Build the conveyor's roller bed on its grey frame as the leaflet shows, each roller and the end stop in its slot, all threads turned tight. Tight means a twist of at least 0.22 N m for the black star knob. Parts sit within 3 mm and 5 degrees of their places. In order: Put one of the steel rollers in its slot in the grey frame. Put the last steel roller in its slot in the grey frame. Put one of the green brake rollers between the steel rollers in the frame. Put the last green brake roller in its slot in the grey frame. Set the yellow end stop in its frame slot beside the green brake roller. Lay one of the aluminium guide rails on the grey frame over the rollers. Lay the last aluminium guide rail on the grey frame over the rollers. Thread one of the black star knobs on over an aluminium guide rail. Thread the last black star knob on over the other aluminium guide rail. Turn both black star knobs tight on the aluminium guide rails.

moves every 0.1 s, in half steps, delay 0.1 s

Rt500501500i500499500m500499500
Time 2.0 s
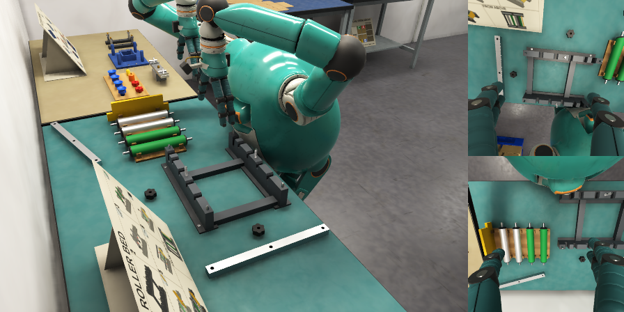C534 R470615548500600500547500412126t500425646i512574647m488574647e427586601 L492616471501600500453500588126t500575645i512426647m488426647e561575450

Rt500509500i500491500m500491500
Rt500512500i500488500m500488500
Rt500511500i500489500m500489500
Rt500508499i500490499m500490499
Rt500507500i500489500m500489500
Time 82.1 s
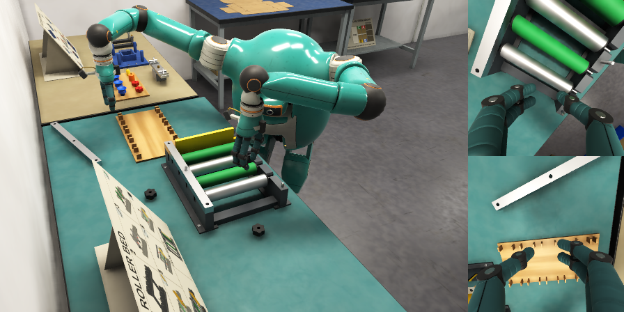C534 R399657554501600500470500595036t500473645i512526647m488526647e417604627 L516657473499600500560501580032t500525646i512476647m488476647e590613476

R460520492500538502500
R462520492500536500500
R460520492498536500500
R461520494498538502500
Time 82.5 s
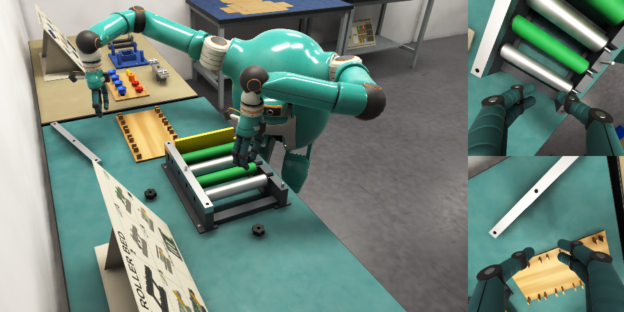C534 R390662552501600500499500600036t500473645i512526647m488526647e416604623 L516657473499600500560501580032t500525646i512476647m488476647e590613476

R462520492500538502500
R462520492500536500500
R460520492500536500500
R461520494500538502500
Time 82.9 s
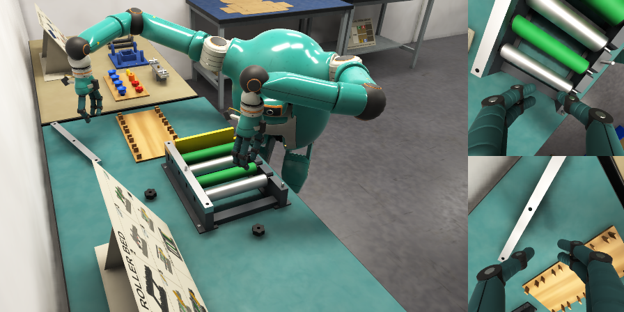C534 R381666551501600500527500596036t500473645i512526647m488526647e414605618 L516657473499600500560501580032t500525646i512476647m488476647e590613476

R462520492500538502500
R460520492500536502500
R460520492498536500500
R462520492498536500500
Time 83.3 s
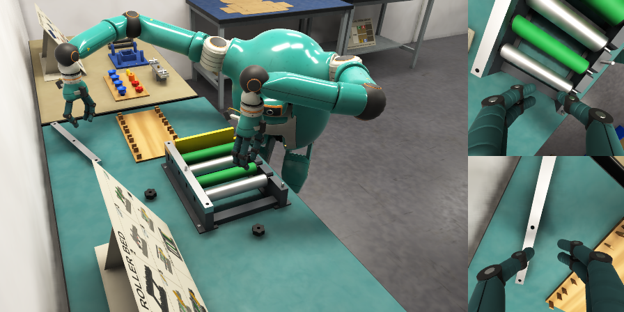C534 R374670549500600500550500587036t500473645i512526647m488526647e413606614 L516657473499600500560501580032t500525646i512476647m488476647e590613476

R465518493500534502500
R469514493500530502500
R477510495500522502500
R486506498500514500500
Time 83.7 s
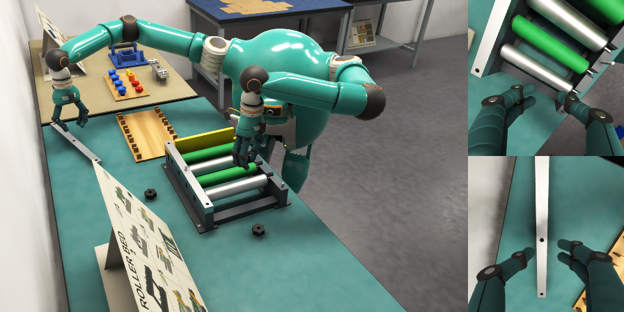C534 R366674547500600500571500571036t500473645i512526647m488526647e411609607 L516657473499600500560501580032t500525646i512476647m488476647e590613476

R494504499
hold
hold
hold
hold
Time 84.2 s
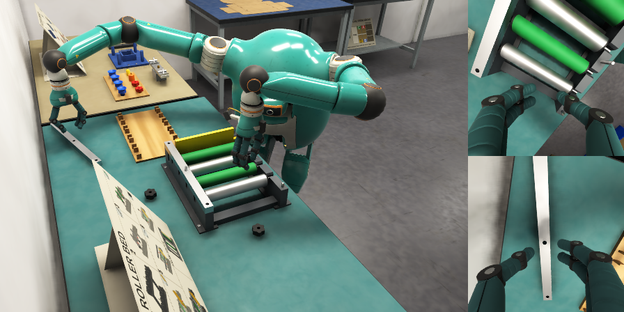C534 R365675547500600500573500569036t500473645i512526647m488526647e411609606 L516657473499600500560501580032t500525646i512476647m488476647e590613476

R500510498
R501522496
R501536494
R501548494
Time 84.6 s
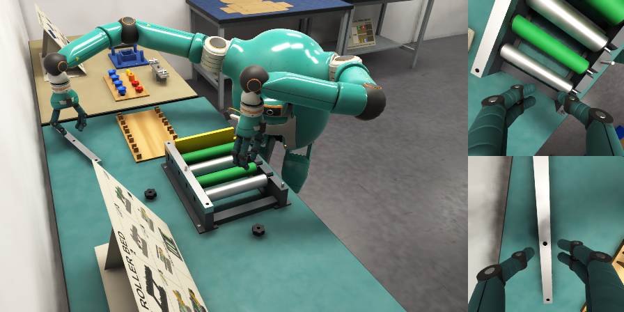C534 R366679546500600500573500569036t500473645i512526647m488526647e411610605 L516657473499600500560501580032t500525646i512476647m488476647e590613476

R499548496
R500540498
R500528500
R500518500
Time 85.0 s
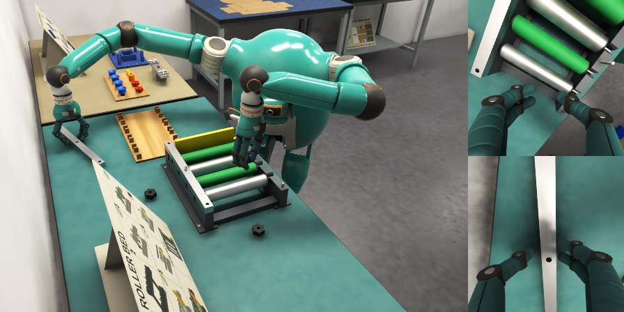C534 R366688546500600500573500569036t500473645i512526647m488526647e410612604 L516657473499600500560501580032t500525646i512476647m488476647e590613476

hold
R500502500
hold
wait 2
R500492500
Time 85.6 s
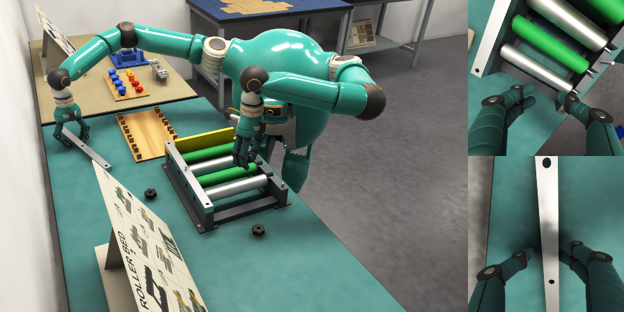C534 R366689546500600500573500569036t500473645i512526647m488526647e410612604 L516657473499600500560501580032t500525646i512476647m488476647e590613476

R500482500
R495470505
R488460514
R476456528
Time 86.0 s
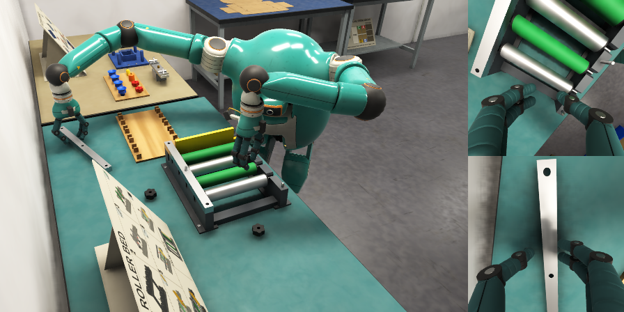C534 R364683547500600500573500569036t500473645i512526647m488526647e410611605 L516657473499600500560501580032t500525646i512476647m488476647e590613476

R466456540
R453464554500500502500
R447474563
R450484560
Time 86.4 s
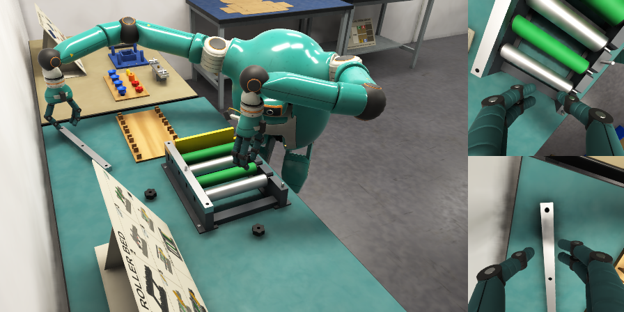C534 R355675558500600500573501569036t500473645i512526647m488526647e411610608 L516657473499600500560501580032t500525646i512476647m488476647e590613476

R457492551
R471496535
R483500521
R491500509
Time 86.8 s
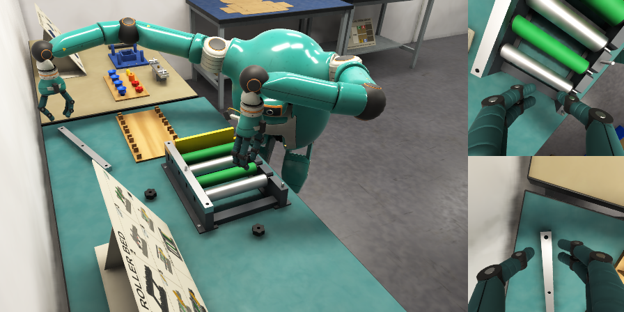C534 R348674566500600499573501569036t500473645i512526647m488526647e411610608 L516657473499600500560501580032t500525646i512476647m488476647e590613476

hold
hold
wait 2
R507500493
R516498483
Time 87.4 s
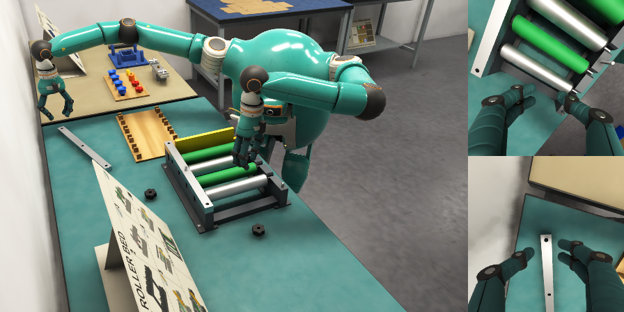C534 R348674566500600500573501569036t500473645i512526647m488526647e411610608 L516657473499600500560501580032t500525646i512476647m488476647e590613476

R528498470
R542498455
R554498441
R561500434
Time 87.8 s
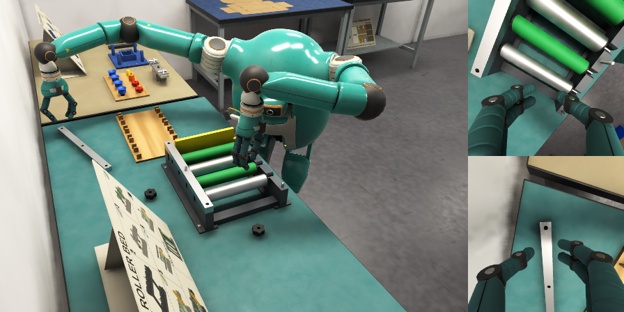C534 R354674560499600500573501569036t500473645i512526647m488526647e411609609 L516657473499600500560501580032t500525646i512476647m488476647e590613476

R565500432
R565500432500500498500
R558500439
R547502450e499496478
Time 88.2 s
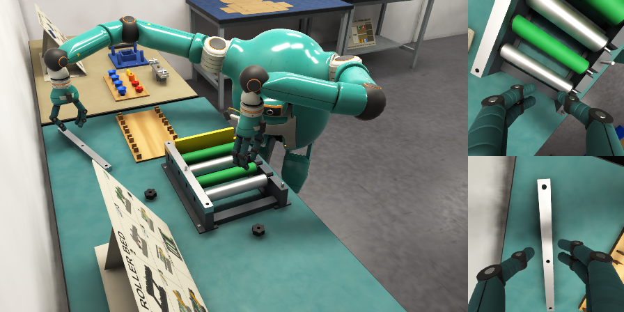C534 R369673544499600500573500569036t500473645i512526647m488526647e411609606 L516657473499600500560501580032t500525646i512476647m488476647e589613476

R531500465
R519500477
R509502491
hold
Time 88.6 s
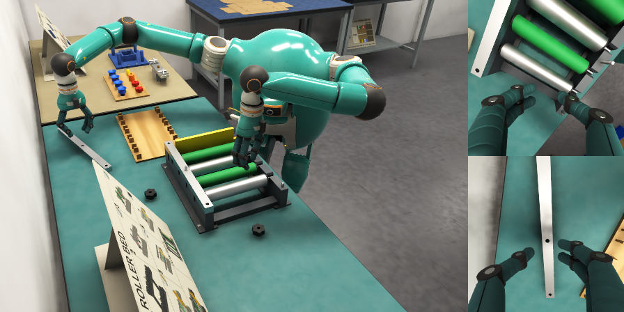C534 R375674537500600500573500569036t500473645i512526647m488526647e411609603 L516657473499600500560501580032t500525646i512476647m488476647e589613476

hold
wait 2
R500510502
R500524502
R501540504500498500500
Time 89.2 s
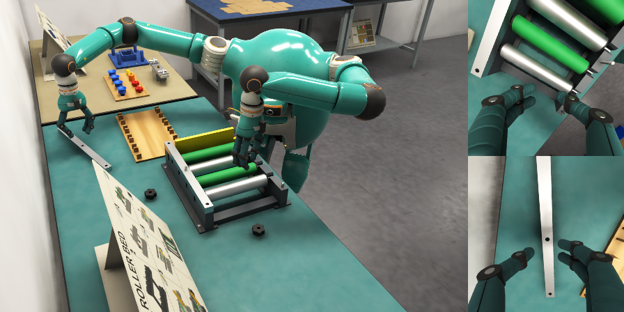C534 R375675537500600500573500569036t500473645i512526647m488526647e411609603 L516657473499600500560501580032t500525646i512476647m488476647e590613476

R503550504
R500550502
R500542500
R500530500
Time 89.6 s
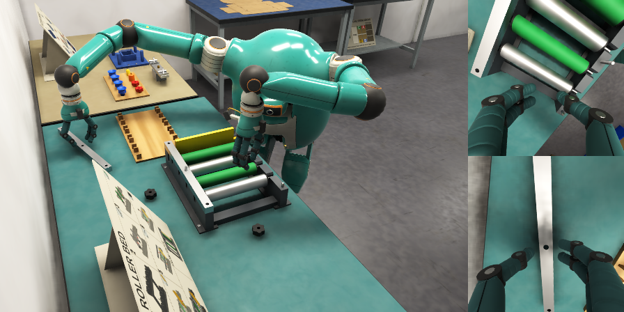C534 R376685538500600500572500569036t500473645i512526647m488526647e410611603 L516657473499600500560501580032t500525646i512476647m488476647e590613476

R500518502
R500508500
hold
R500500500
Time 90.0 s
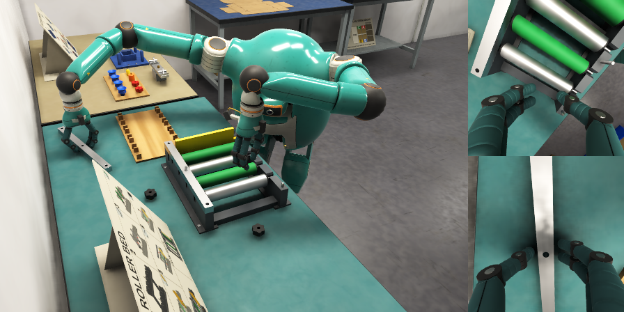C534 R376689538500600500572500569036t500473645i512526647m488526647e410612602 L516657473499600500560501580032t500525646i512476647m488476647e590613476

hold
hold
Rt500505500i500494500m500494500 L512496500500498500500
L527490502500496500500
Rm500494500 L549480503500492500500
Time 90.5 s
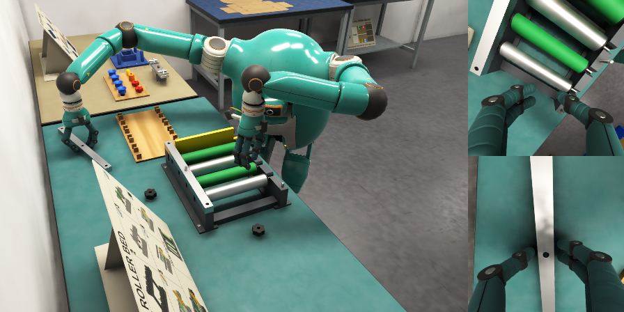C534 R376689538500600500572500569029t500476645i512523647m488523647e410612602 L518656473499600500559501581032t500525646i512476647m488476647e592612476

Rt500505500i500494500m500494500 L571472503500486500500
Rt500505500i500494500m500494500 L589468503502484500500
Ri500494500m500494500 L598470505502484500500
Rt500504498i500495498m500495498 L602476505502482498500
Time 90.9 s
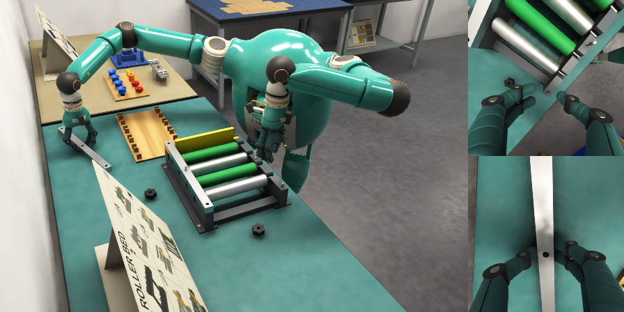C534 R376689538500600500572500569021t500480646i512518647m488518648e410612602 L537649474499600500549501587032t500525646i512476647m488476647e610610477

Rt500516493i500487494m500486494 L604484505502482498500
Rt500527486i500479490m500478490 L604494505500482500500e604490535
Rt500530484i500476489m500476489 L606498504500482500500e602488543
L606498504502482498500
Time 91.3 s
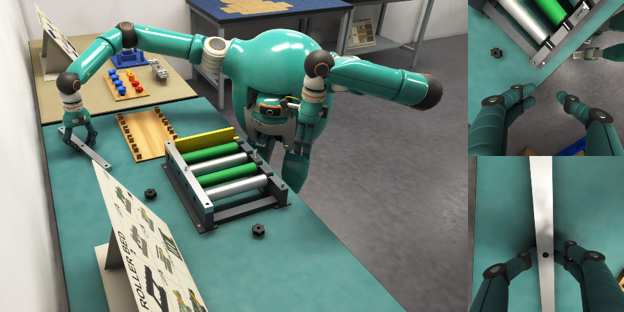C534 R376689538500600500572500569018t500482644i512517646m488517646e410612602 L560647475499600499536501593032t500525646i512476647m488476647e632608484

L606500504502482498500
R502490500 L606502506502484500500
R506478499m500476489 L608500506500484500500
R521462495500502500500 L608500506500482498500
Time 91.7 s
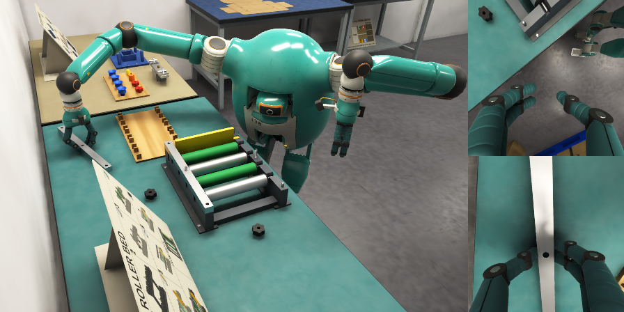C534 R376687538500600500572500569018t500482644i512517646m488517646e410611603 L583647476499600500524501597032t500525646i512476647m488476647e653606499

R541452488500504500500 L608500504500482498500
R564450482500504500500 L606500504502482500500
R584452477500506500500 L606500504502482500500
R593456476500506498500 L598500504500484498500e537484585
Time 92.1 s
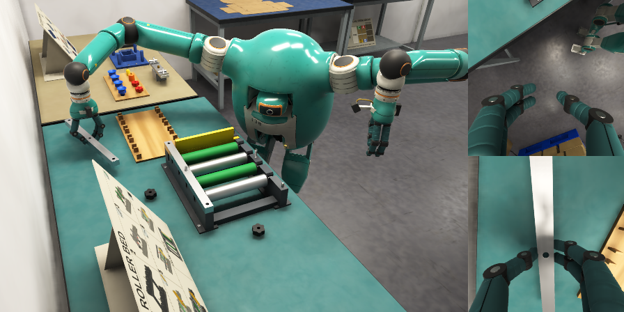C534 R387679535499600500574500567018t500482644i512517646m488517646e411609605 L604647477499600500512500599032t500525646i512476647m488476647e664602515

R595456474500506498500 L585500503500486498500e527492571
R597456473500508498500 L561500503500490500500
R599458473500508498500 L537500503500494500500
R597460473500506500500e502486473 L518500499
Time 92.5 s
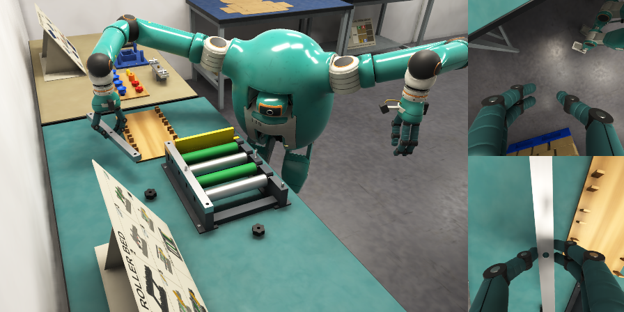C534 R411668529500600500578500563018t500482644i512517646m488517646e411607604 L621647478499600500502500600032t500525646i512476647m488476647e671599533

R597460473500506500500 L506500499
R597462473500506498500
R599470475502506498500
R601480473500506498500
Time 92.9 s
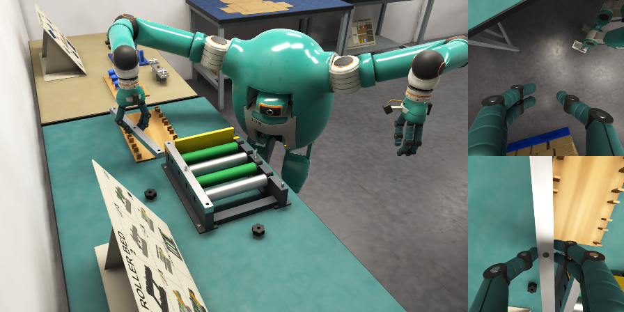C534 R432661523499600500581500559018t500482644i512517646m488517646e412605595 L622647477500600500502500600032t500525646i512476647m488476647e671599533

R603488472500508498500
R603494472500508498500e512490433
R603496472500506500500e517488427
R603498472500506500500e523490422
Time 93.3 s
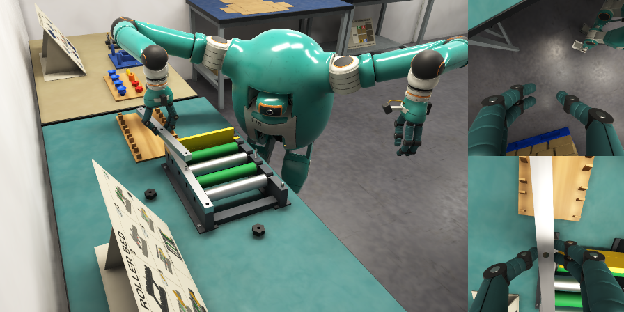C534 R455659517499600500584501555018t500482644i512517646m488517646e414603580 L621647477500600500502500600032t500525646i512476647m488476647e671599533

R605498472500506498500e528492419
R605498474500506498500e536494416
R603496474500508498500e544490417
R603498472500508500500e550492416
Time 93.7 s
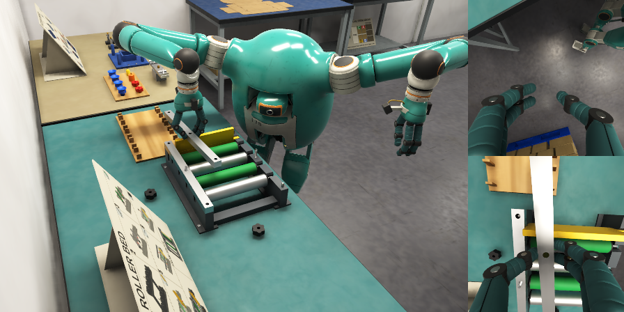C534 R478660511500600500587500550018t500482644i512517646m488517646e422601562 L621647477500600500502500600032t500525646i512476647m488476647e671599533

R603496472500506500500e558492416
R603496472500506498500e563490424
R601498475500506498500e568492429
R593498476500506500500e569492437
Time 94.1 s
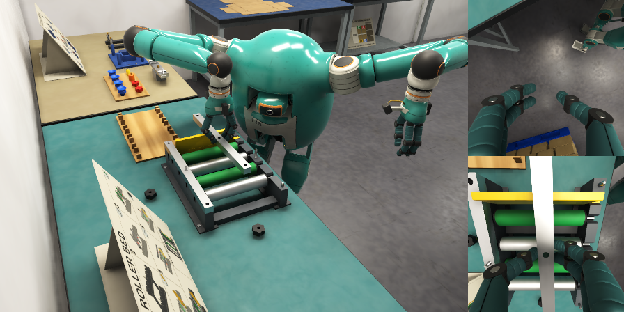C534 R498660506500600501589500546018t500482644i512517646m488517646e432600548 L622647477500600500502500600032t500525646i512476647m488476647e671599533

R584496477500506500500e565492448
R560496483e548492467
R535498491498502498500
R514500496
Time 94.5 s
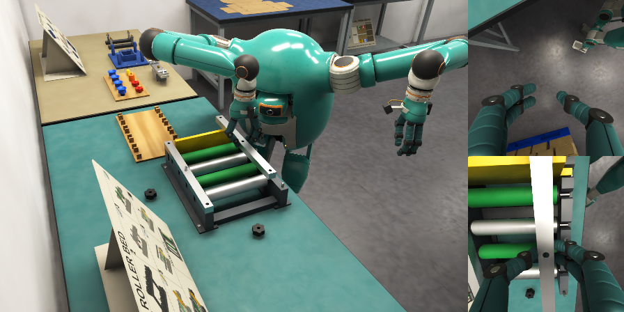C534 R514660502499600501590500543018t500482644i512517646m488517646e446598536 L622647477500600500502500600032t500525646i512476647m488476647e671599533

hold
L500500500
hold
hold
R507498505
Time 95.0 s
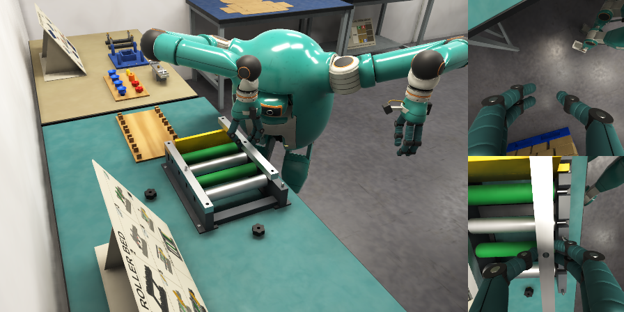C534 R515660502500600500590500543018t500482644i512517646m488517646e448598535 L622647477500600500502500600032t500525646i512476647m488476647e671599533

R516500510
R526502514
R535504517
R535506517
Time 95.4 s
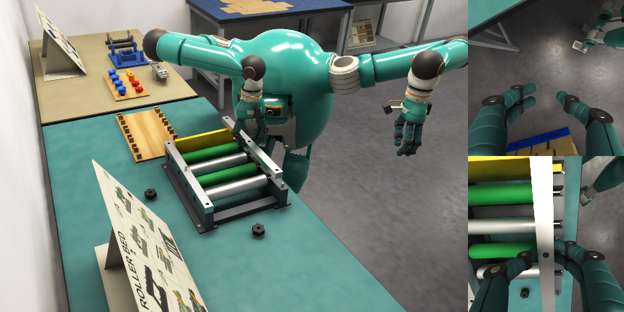C534 R520661504500600500590500543018t500482644i512517646m488517646e451598533 L622647477500600500502500600032t500525646i512476647m488476647e671599533

R526508514
R513510508
R505510503
R500510502t500528486
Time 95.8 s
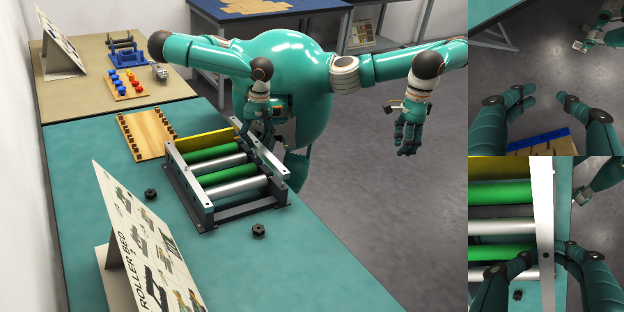C534 R524663506500600500590500543018t500482644i512517646m488517646e453599532 L622647477500600500502500600032t500525646i512476647m488476647e671599533

R500508502
R500506500
R500502500
R500500500
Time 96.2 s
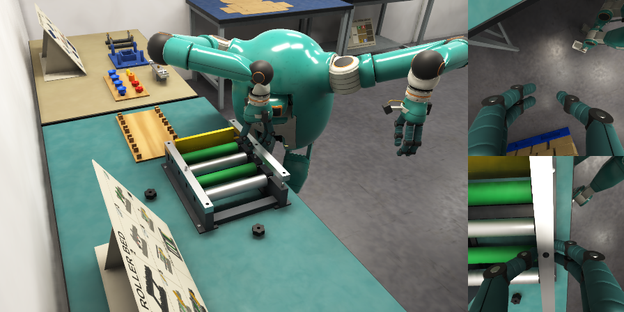C534 R524665506500600500590500543018t500482644i512517646m488517646e453600531 L622647477500600500502500600032t500525646i512476647m488476647e671599533

hold
hold
hold
R500500500
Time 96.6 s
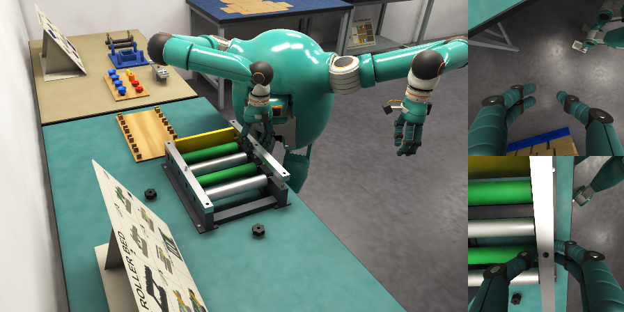C534 R524665506500600500590500543018t500482644i512517646m488517646e453600531 L622647477500600500502500600032t500525646i512476647m488476647e671599533

R500506500
R500512500
R500518500
R500520502
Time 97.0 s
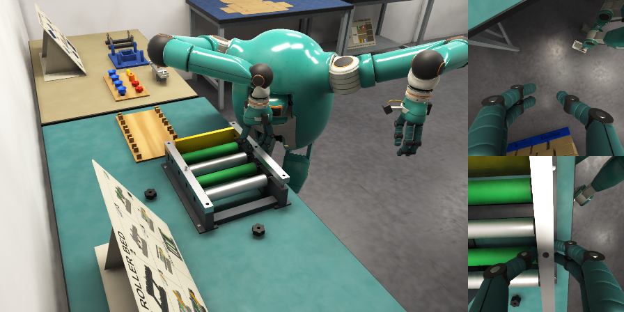C534 R524667506500600500590500543018t500482644i512517646m488517646e453601531 L622647477500600500502500600032t500525646i512476647m488476647e671599533

R500520502
R500514500
R500508500
hold
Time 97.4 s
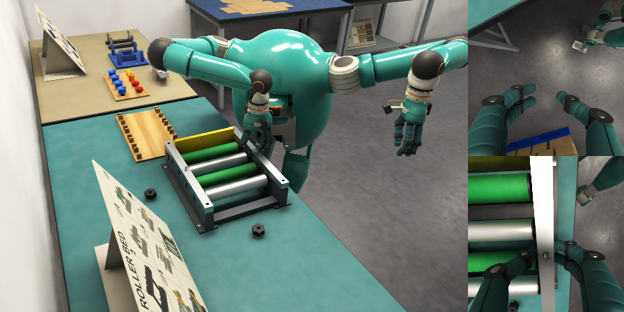C534 R524672506500600500590500543018t500482644i512517646m488517646e453603530 L622647477500600500502500600032t500525646i512476647m488476647e671599533

hold
hold
R500500500t500515494i500488496m500487495
Rt500499500i500499500m500499500
Rt500499500i500501500m500501500
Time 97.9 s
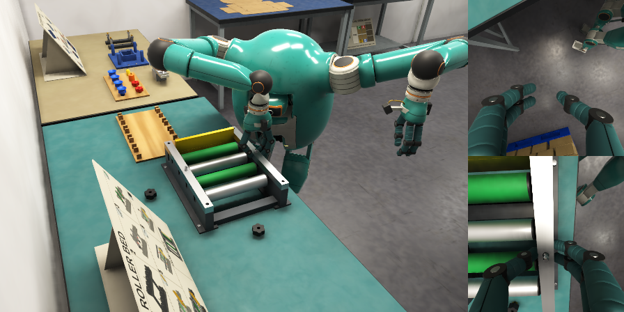C534 R524672506500600500590500543018t500482644i512517646m488517647e453604530 L622647477500600500502500600032t500525646i512476647m488476647e671599533

Rt500498500i500503500m500503500
Rt500497500i500504500m500504500
hold
hold
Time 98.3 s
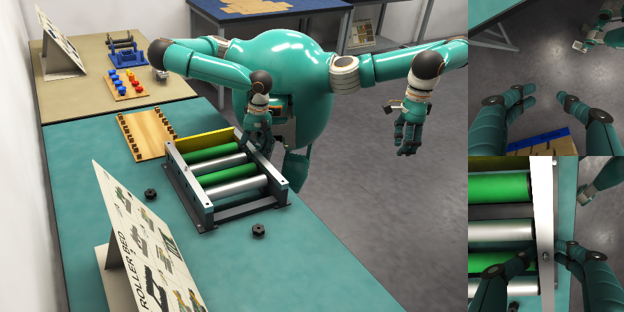C534 R524672506500600500590500543025t500478645i512520647m488520647e453603530 L622647477500600500502500600032t500525646i512476647m488476647e671599533

R500490500i500503500m500503500 L489500496500496500500t500504500i500496500m500496500
R500476500t500499500 L476500491500490500500t500505500i500494500m500494500
R491456497500496500500 L455500483500482500500
R480440491500490500500t500495501i500504500m500504500 L435500473500474500500
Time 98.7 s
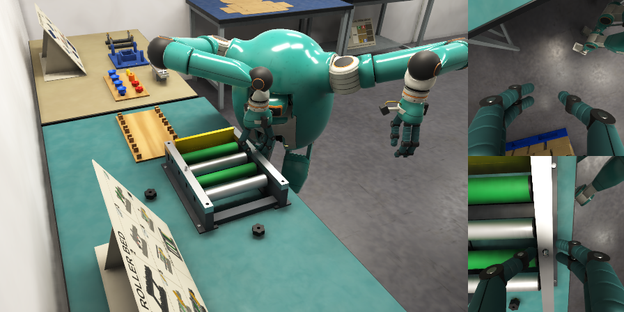C534 R524668506500600500590500543030t500476645i512523647m488523647e453602531 L618647476500600500497500600039t500529646i512473647m488473647e670600530

R459442482500480500500t500493501i500506500m500506500 L418500468500470500500t500501500
R436454475500472500500 L410502465500466500500
R416470468500466500500 L408506463500464500500
R406486464500464502500 L408514463500464500500
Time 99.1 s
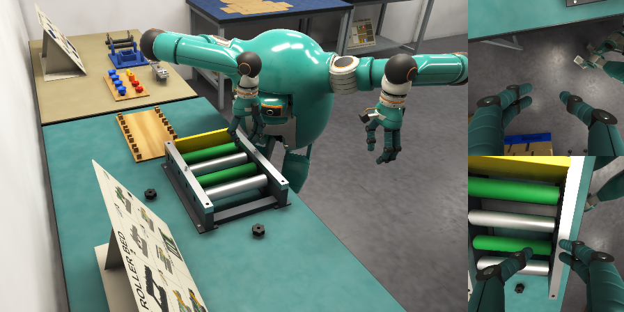C534 R510656501500600500579500561042t500470646i512529647m488529647e444599538 L597648468500600500470500595043t500530646i512470647m488470647e659605506

R401498462500462502500 L410522465500464502500e436518425
R399500461500462500500 L412530467500464502500
R397500461500462500500 L414534466500462500500
R399502461498460502500 L414538466500462500500
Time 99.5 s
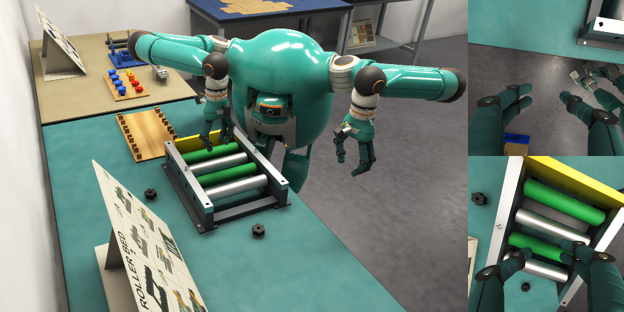C534 R491656494501600500562499579043t500470646i512529647m488529647e436602543 L580653461500600500448500585043t500530646i512470647m488470647e648609494

R399500461498460502500 L414536464498464500500
R401502462500462502500 L414536464498464500500
R404512464500462502500 L414538466500464502500
R412528467498462502500 L414538466500464502500
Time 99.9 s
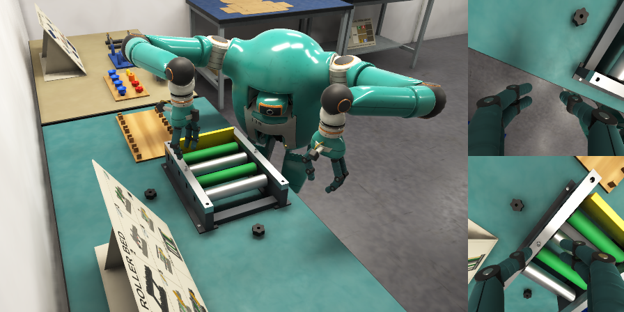C534 R466657484500600500533499594043t500470646i512529647m488529647e429607549 L558662453500600501424500565043t500530646i512470647m488470647e627616480

R421548471498462502500 L414536466498464500500
R429564474500460500500e490528503 L414536466498466500500
R438572477500464500500 L414536466500466500500
R448568479498468502500 L416536466500464500500
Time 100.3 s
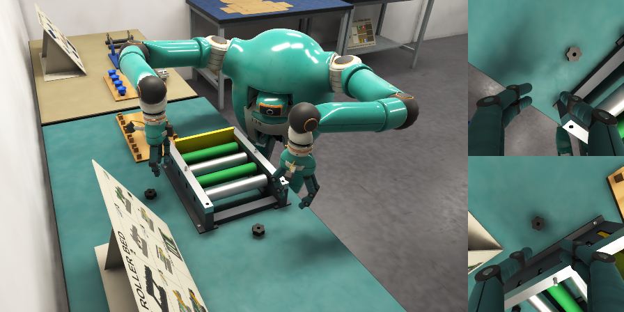C534 R450670478501600501505499600043t500470646i512529647m488529647e427614549 L539671445501600501409500542043t500530646i512470647m488470647e607620475

R463550485498476502500 L423534469498466500500
R478528491498486500500 L433528472498472502500
R491512497500494500500 L453520481498480502500
R498504500 L472512488498488500500
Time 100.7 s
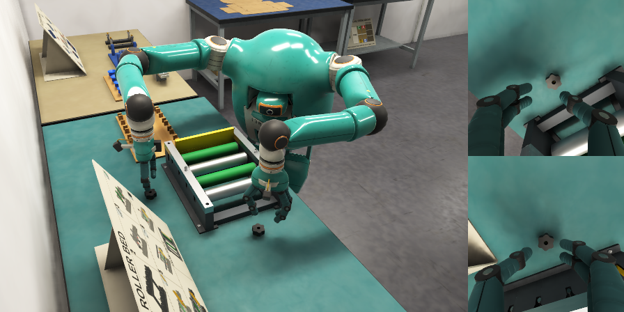C534 R445678476500600500493500600043t500470646i512529647m488529647e427618549 L525677439500600501402500521043t500530646i512470647m488470647e590624475

L487506494
L496502499
hold
hold
hold
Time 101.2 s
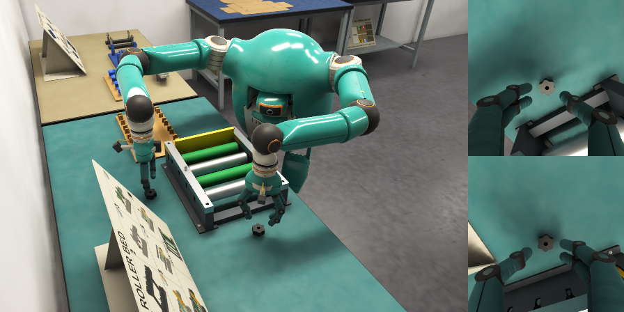C534 R445678476500600500493500600043t500470646i512529647m488529647e427618549 L523678439500600500402500519043t500530646i512470647m488470647e588624475

R500506500500504500500 L500504500500494500500
R502514500500510500500 L500508502500488500500
R504524499500514500500 L499514504500480500500
R504532497498514500500 L497520505500472500500
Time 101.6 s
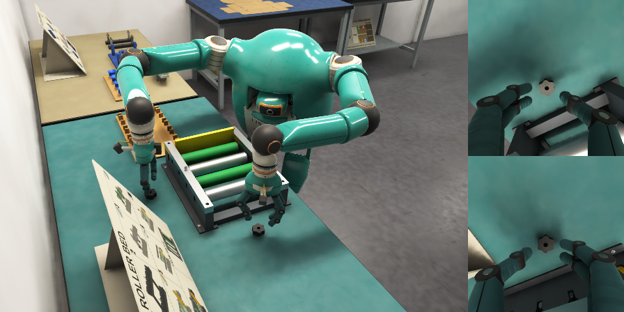C534 R445680476500600500498500600043t500470646i512529647m488529647e427618549 L523679439500600500401500513043t500530646i512470647m488470647e588624475

R502536500 L497526505500472500500
R500534500500504500500 L498530502500478500500
R500524500 L498532502500486500500
R500516500 L500534502
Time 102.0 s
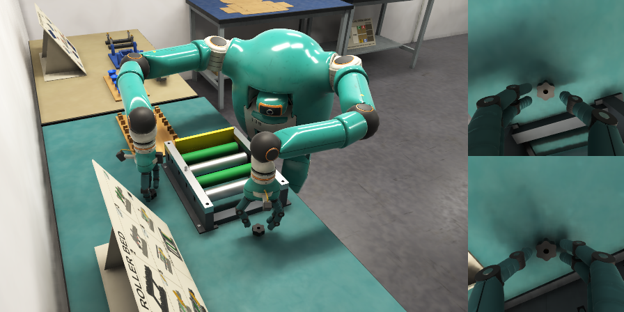C534 R445687476500600500504500600043t500470646i512529647m488529647e427622548 L522686440500600500400500493043t500530646i512470647m488470647e588628475

R500508500 L500526500
L500516500
L500508500
hold
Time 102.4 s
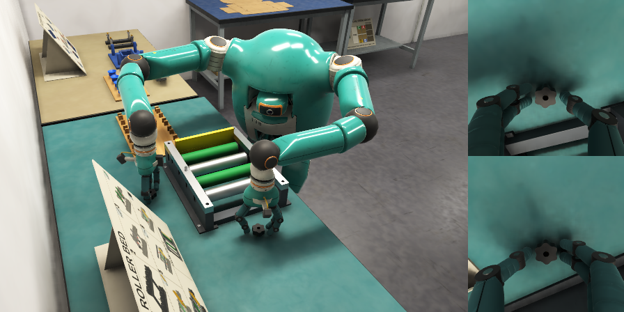C534 R445688476500600500504500600043t500470646i512529647m488529647e427623548 L522690440500600500400500493043t500530646i512470647m488470647e588630475

hold
hold
L500500500
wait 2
Rt500506500i500495500m500494500 Lt500495500i500505500m500505500
hold
Rt500506500i500495500m500494500 Lt500495500i500505500m500505500
Rt500506500i500495500m500494500 Lt500495500i500506500m500505500
